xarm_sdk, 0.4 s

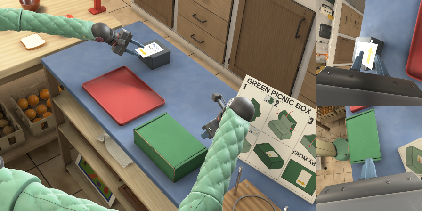R 748 -513 182, -5 51 -86, 99 -10 -12, 0. L 1043 93 92, 66 -50 -55, -57 13 -81, 34. Base. Camera -131 -1064 1260, 55 49 -68, 67 -74 2
right.set_servo_cartesian([748.4, -512.6, 181.9, -172.4, -30.0, 80.3])
right.set_gripper_position(0)
left.set_servo_cartesian([1043.1, 93.1, 91.5, -124.3, -11.7, -119.2])
left.set_gripper_position(264)
base.move(0.0, 0.0, 0.0)

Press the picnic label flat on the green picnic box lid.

right.set_servo_cartesian([748.0, -513.0, 181.8, -172.4, -30.0, 80.3])
left.set_servo_cartesian([1042.7, 92.5, 91.4, -124.4, -11.7, -119.2])
left.set_gripper_position(0)
